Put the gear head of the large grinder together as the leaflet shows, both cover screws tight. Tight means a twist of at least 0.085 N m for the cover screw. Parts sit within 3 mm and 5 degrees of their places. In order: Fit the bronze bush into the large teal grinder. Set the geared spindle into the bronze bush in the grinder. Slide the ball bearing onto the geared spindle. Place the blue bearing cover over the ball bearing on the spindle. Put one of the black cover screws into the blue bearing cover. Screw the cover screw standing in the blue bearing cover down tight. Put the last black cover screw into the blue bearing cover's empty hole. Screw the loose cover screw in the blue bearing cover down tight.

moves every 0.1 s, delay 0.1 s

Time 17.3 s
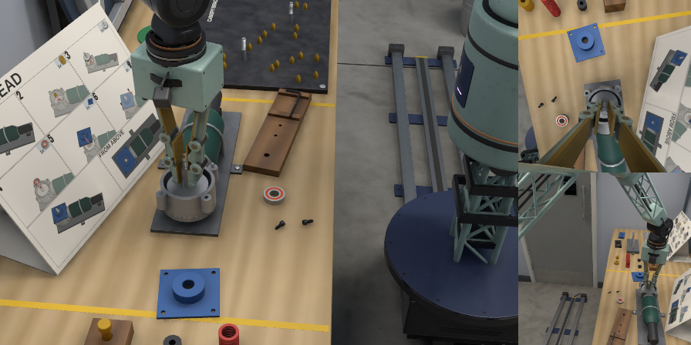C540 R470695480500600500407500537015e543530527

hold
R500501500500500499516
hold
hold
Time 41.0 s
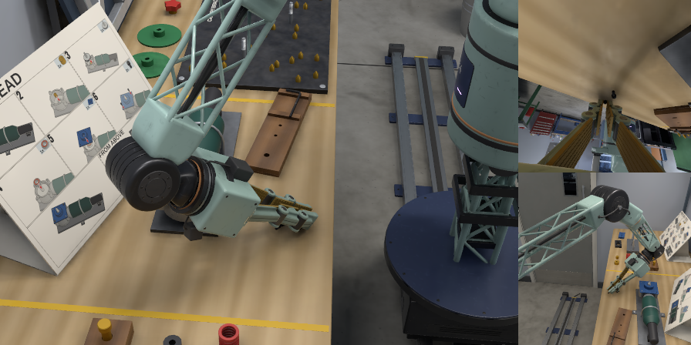C540 R520713471571561536455499590008e528583496

R485483498509508517500
R481482497511510524500
R477483497511513528500
R476484497511514531500
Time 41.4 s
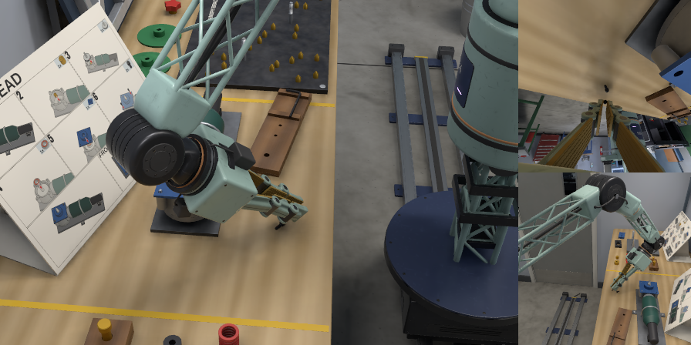C540 R514706470561571536468480593008e533571498

R474485497510516532500
R475485496509516532500
R475485496507517532500
R475485496505517532500
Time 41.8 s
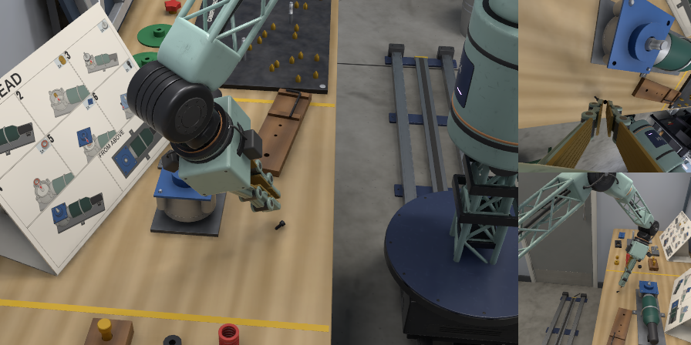C540 R503700469535586537505459591008e542553500

R475484496503517531500
R476485496501518530500
R476486497500518530500
R477487497499517529500
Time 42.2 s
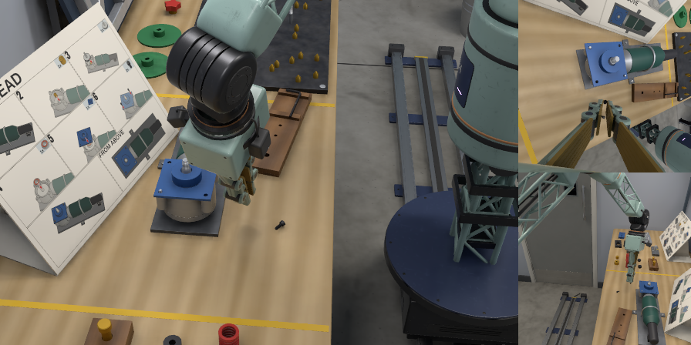C540 R493694467506593536546465582008e553540501

R480489496498515527500
R482493497497513523500
R487498498497509518500
R491503499498506512500
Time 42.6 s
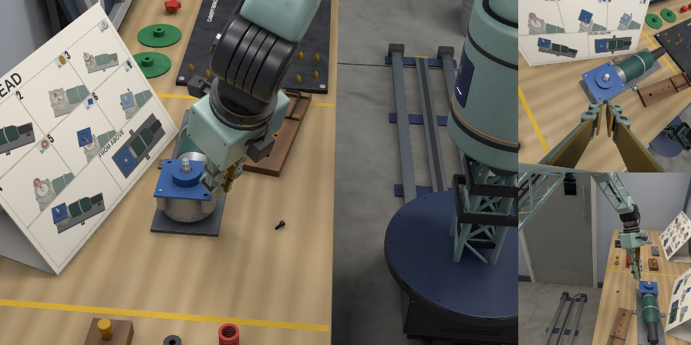C540 R484689466480592535573490567008e561533501

R496505499
R499504499500501502500
R500502500
hold
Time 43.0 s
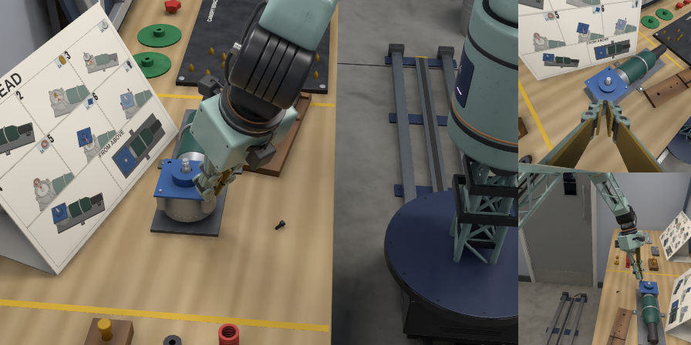C540 R482691466472590534578500563008e562533500

hold
hold
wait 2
R500502500
R501503500
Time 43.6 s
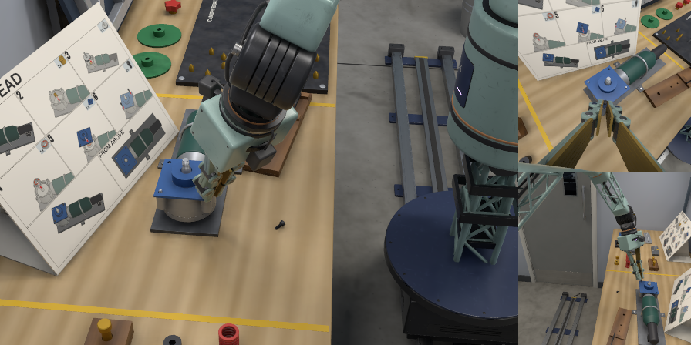C540 R482691466472590534578500563008e562533500

R501505500
R501505500
R500506500
R500505500
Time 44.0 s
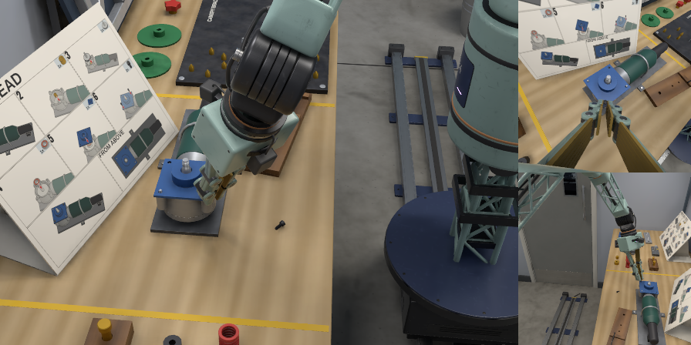C540 R482693466472590535578500563008e562534499

R500505500
R500503500
hold
R500501500
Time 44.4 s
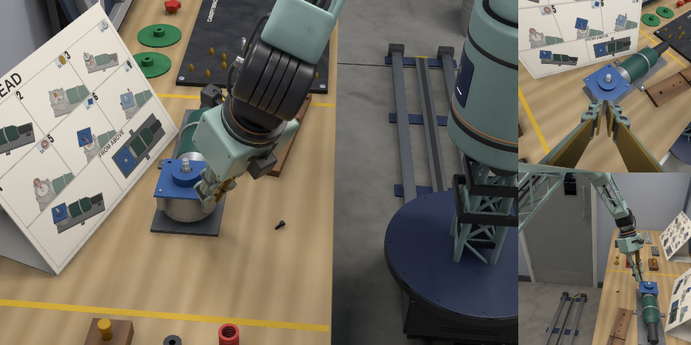C540 R482695466472589535578500563008e561535498

hold
hold
R500501500500500500510
R500501500500500500506
hold
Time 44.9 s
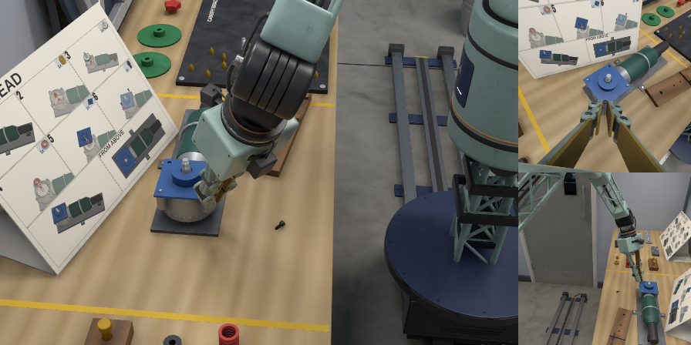C540 R482695466472590535578500563016e561535498

hold
R500500500499500499500
R499500500497500498500
R498499502494500496500
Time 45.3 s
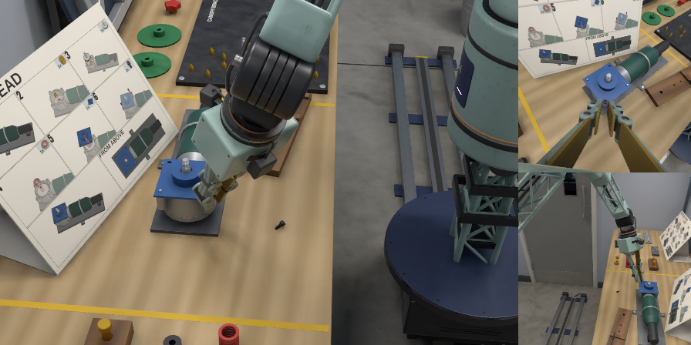C540 R482695466473590534578500563015e561535498

R497498505490500492500
R495498506487500489500
R495499506485500488500
R495499506485500488500
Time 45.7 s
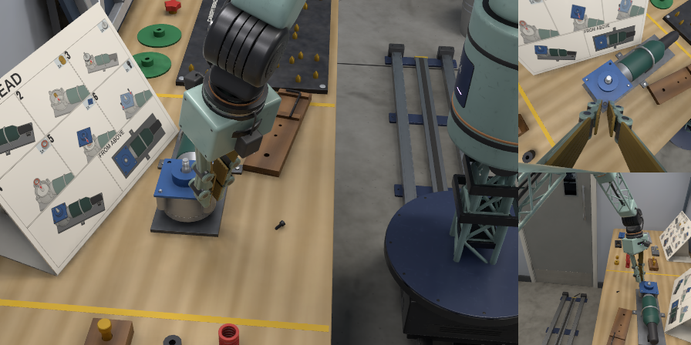C540 R481694467483596521577500563015e557531506

R494499506486500488500
R495499504488500490500
R497499503491500493500
R498499502495500496500
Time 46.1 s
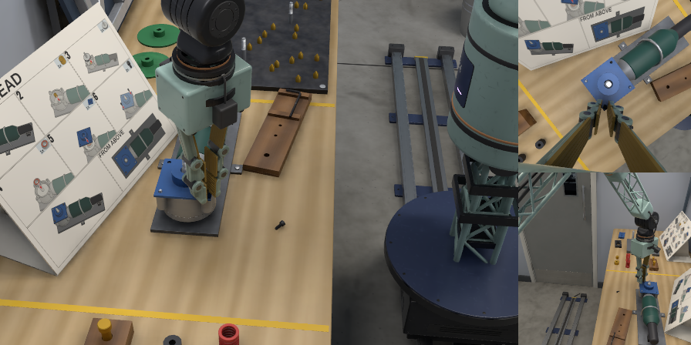C540 R479694469497600503577500563015e550528518

hold
R500500500499500499500
hold
hold
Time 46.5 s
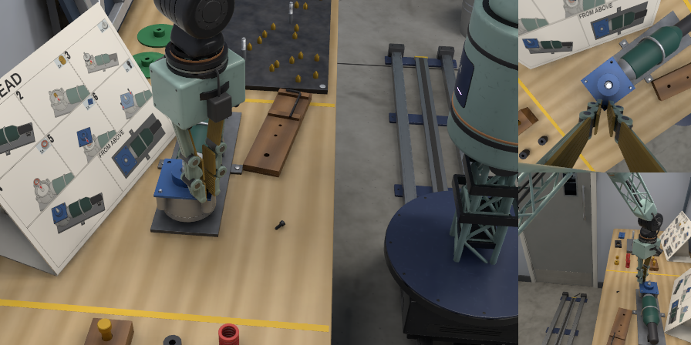C540 R479694469500600500577500564015e548528521

hold
R501500500
R501500500500503500485
R501499500500518500500
R500500500500533500500
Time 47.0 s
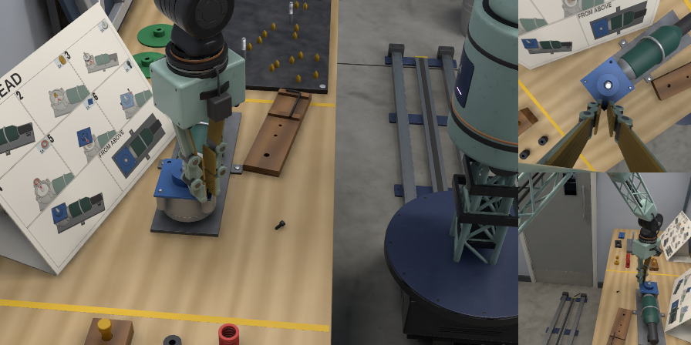C540 R479694470500600500578500562015e548528521

R500500500500540500500
R500500500500542500500
R500500500500542500500
R499500500500541500500
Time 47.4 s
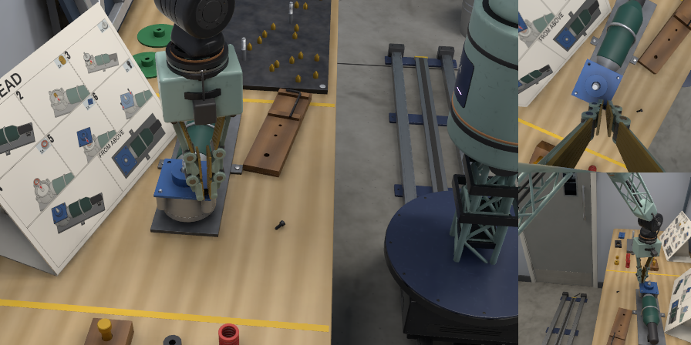C540 R479694470500600500599500512008e548528521

R499500500500541500500
R499500500500542500500
R499500500500540500500
R499500500500527500500
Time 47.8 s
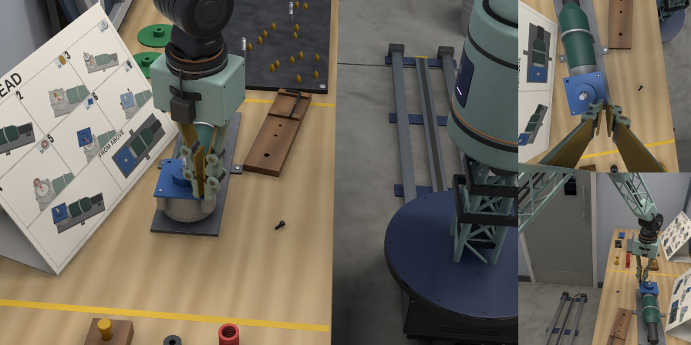C540 R479694470500600500587500451008e548528521

R499500500500511501500
hold
hold
R499499500500498500510
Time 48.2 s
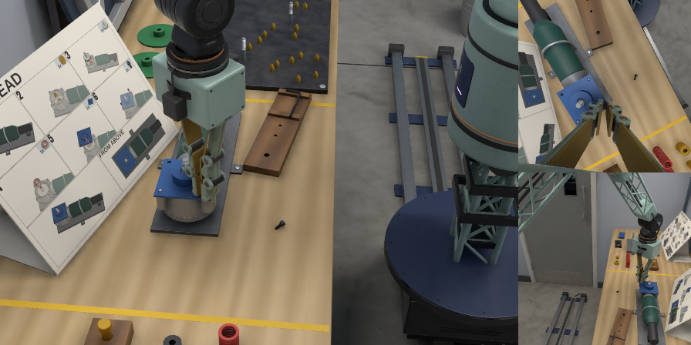C540 R479694470500600500573500431008e548528521

R499499500500494500507
R499499500500480500500
R500500500500467500500
R500500500500461500500
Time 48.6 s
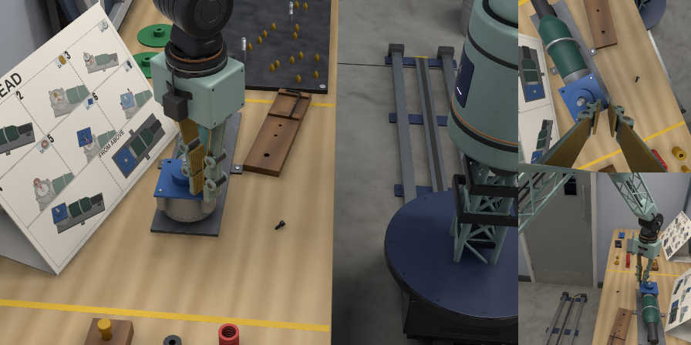C540 R479693470500600500581500442019e548528521

R500500500500459500500
R500500500500459500500
R500500500500460500500
R500500500500460500500
